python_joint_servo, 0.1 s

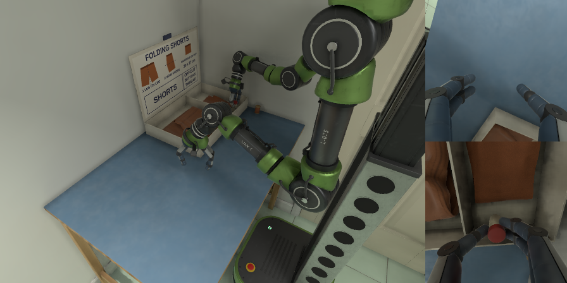R joints 22 24 65 33 -105 67, 564 -365 78, 0 -6 -100, 8 -99 6, 17, tips 0 -19 145, 12 13 146, -12 17 147. L joints -9 -13 123 -22 -76 -147, 428 209 162, 0 1 -100, 91 42 0, 70, tips 0 45 146, 12 -43 147, -12 -43 147. Torso joints 718. Base. Camera 46 737 822, 39 -66 -65, -85 -52 2
right.servo_j([0.389, 0.416, 1.134, 0.576, -1.826, 1.173])
right.gripper.move(0.017)
right.move_thumb(0.000, -0.019, 0.145)
right.move_index(0.012, 0.013, 0.146)
right.move_middle(-0.012, 0.017, 0.147)
left.servo_j([-0.152, -0.234, 2.147, -0.383, -1.323, -2.573])
left.gripper.move(0.070)
left.move_thumb(0.000, 0.045, 0.146)
left.move_index(0.012, -0.043, 0.147)
left.move_middle(-0.012, -0.043, 0.147)
torso.move(0.718)
base.move(0.000, 0.000, 0.000)

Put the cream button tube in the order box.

right.servo_j([0.390, 0.421, 1.087, 0.575, -1.792, 1.149])
right.gripper.move(0.003)
right.move_thumb(0.000, -0.010, 0.142)
right.move_index(0.012, 0.009, 0.145)
right.move_middle(-0.012, 0.005, 0.142)
left.move_index(0.012, -0.044, 0.146)
